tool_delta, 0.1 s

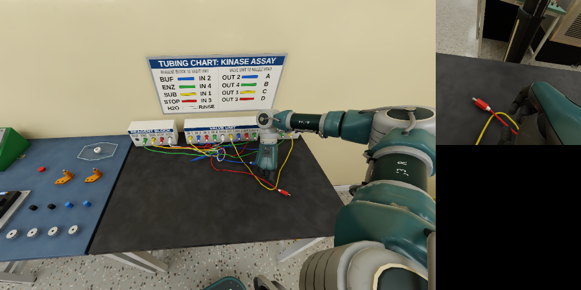R 217 539 356, 31 95 -3, -36 9 -93, 10, tips 17 30 107, 17 65 108, 6 44 74, -10 40 66, -21 39 60. Base. Head -24 46. Camera 599, 0 72 69, 100 0 0

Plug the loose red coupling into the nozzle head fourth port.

R504523517492503515501t500500500i500500500m500500500l500500500 B500500500
